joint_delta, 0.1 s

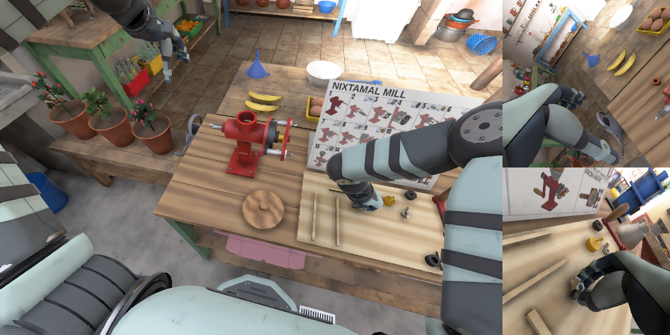R joints 120 6 28 109 65 -5 75, 458 -256 22, 0 0 -100, 21 -98 0, 10, tips 13 27 104, 20 49 105, 5 50 105, -8 34 50. L joints 149 42 51 84 68 -19 -50, 556 307 345, 0 0 -100, -100 0 0, 81, tips 13 10 103, 18 -89 104, 3 -89 105, -11 -90 102. Torso joints 684. Base. Camera 125 17 606, 56 13 -82, 23 -97 0

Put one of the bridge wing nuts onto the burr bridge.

R520503505510505488496490t500510497i499496498m500495498r500500498 L501501500501500500500500 B500500500
